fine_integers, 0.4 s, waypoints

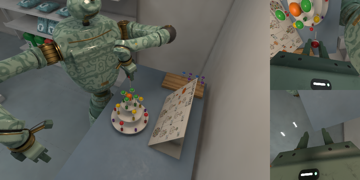R 498 -428 304, 0 2 -100, 92 40 1, 45. L 330 92 301, 0 19 -98, -100 -5 -1, 26. Base. Camera 856 -257 892, -54 39 -74, 58 81 1
49772,-42802,30378,-17209,-26178,-195,4549,33035,9163,30069,-21728,20571,2000,2561,0,0,0

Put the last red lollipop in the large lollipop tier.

49758,-42840,30374,-17208,-26174,-210,4549,30484,2099,28854,-18793,23018,1762,2252,2,-3,-2
